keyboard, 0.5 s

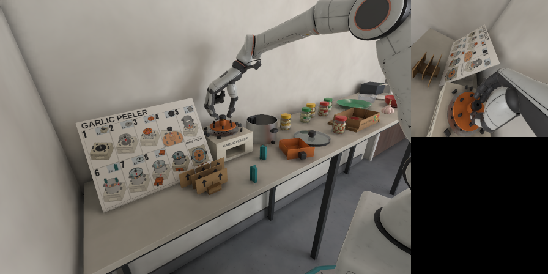R 51 287 830, 0 100 2, -100 0 -7, 34, tips 21 39 176, 34 94 178, 9 94 177, -14 57 94, -30 55 84. Base. Camera 463, -4 42 91, 100 8 0

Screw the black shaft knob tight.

> q16
